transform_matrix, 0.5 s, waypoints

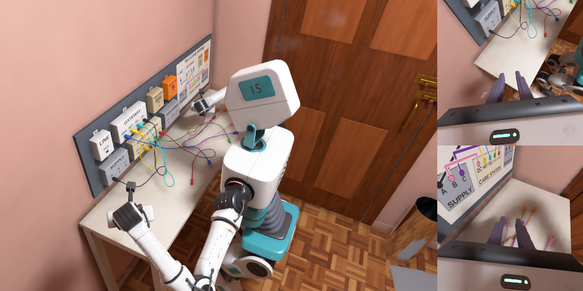R 508 -458 91, 27 -74 -62, -94 -35 1, 31. L 330 419 233, 38 -45 -81, -77 -64 0, 31. Base. Camera -147 877 1117, 29 -70 -66, -90 -43 6
right matrix: 0.222 -0.936 0.273 0.508 -0.575 -0.352 -0.739 -0.458 0.788 0.007 -0.616 0.091; gripper: 0.031
left matrix: 0.519 -0.768 0.376 0.330 -0.621 -0.641 -0.451 0.419 0.587 0.000 -0.809 0.233; gripper: 0.031
base: 0.000 0.000 0.000

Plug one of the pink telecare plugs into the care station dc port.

right matrix: 0.222 -0.936 0.274 0.526 -0.575 -0.352 -0.739 -0.494 0.788 0.006 -0.616 0.041
left matrix: 0.519 -0.768 0.376 0.329 -0.621 -0.641 -0.451 0.419 0.587 0.000 -0.809 0.234
